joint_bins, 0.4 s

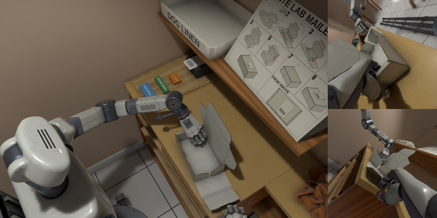R joints -5 73 -14 100 142 -45 -102, 468 -324 829, 37 38 -85, 26 84 49, 14, tips 15 33 124, 21 61 126, 4 63 125, -13 63 121, -28 65 109. L joints 52 22 -51 80 77 -72 -74, 603 37 820, 34 -7 -94, 28 96 3, 46, tips 15 -16 124, 21 -77 125, 4 -77 125, -13 -78 122, -28 -80 109. Torso joints 639. Base. Camera 189 -404 1894, 30 50 -81, 79 -60 -8

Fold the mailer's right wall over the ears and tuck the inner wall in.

139 123 119 131 118 133 137 54 128 126 128 128 130 127 128 130 128 128 130 128 128 131 128 128 128 128 128 128 128 128 139 128 128 128 127 127 128 128 128 128 128 128 128 128 128 128 128 128 128 128
